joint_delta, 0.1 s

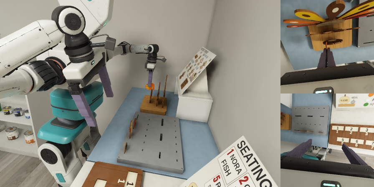R joints 133 83 -92 125 -57 102 -129, 314 -294 280, 17 25 -95, 3 -97 -25, 128. L joints 105 86 -95 118 -84 98 -144, 353 406 125, 0 -1 -100, 7 -100 1, 3. Torso joints 381. Base. Camera 529 -724 531, -19 90 -39, 97 24 7

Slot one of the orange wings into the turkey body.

L493503497502495491499497 B500500500
